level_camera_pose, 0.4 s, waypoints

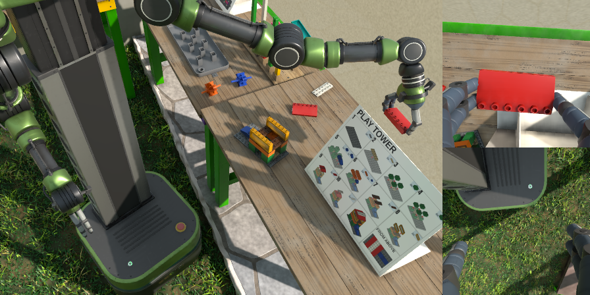R -506 1283 699, 0 100 0, 64 0 -76, 126, tips 0 -75 146, 12 74 147, -12 74 147. L 563 967 877, 3 100 4, 38 3 -92, 90, tips 0 53 145, 12 -54 147, -12 -54 147. Base. Camera 1942, 0 79 62, 100 0 0
R373821425500600500564500424126t500500500i500500500m500500500 L641742469503600504538503408090t500500500i500500500m500500500 B500500500

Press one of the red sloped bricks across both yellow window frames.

L638732478530590532501533406074t500477499i500520500m500520500
